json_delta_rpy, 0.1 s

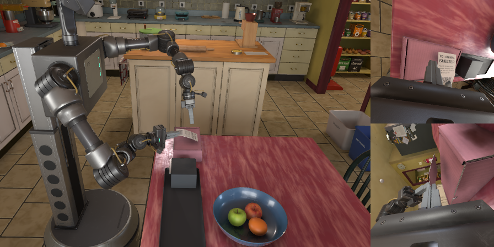R 511 -23 116, 85 52 -7, -6 -5 -100, 0. L 587 73 136, 15 -39 -91, 3 -92 40, 0. Base. Camera 553 -1214 832, 0 88 -48, 100 2 3

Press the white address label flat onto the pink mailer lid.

{"right": {"position": {"x": -0.1, "y": -0.6, "z": -6.2}}, "left": {"position": {"x": 4.9, "y": -18.2, "z": -3.3}, "rotation": {"roll": 0.3, "pitch": 0.3, "yaw": -0.2}}}
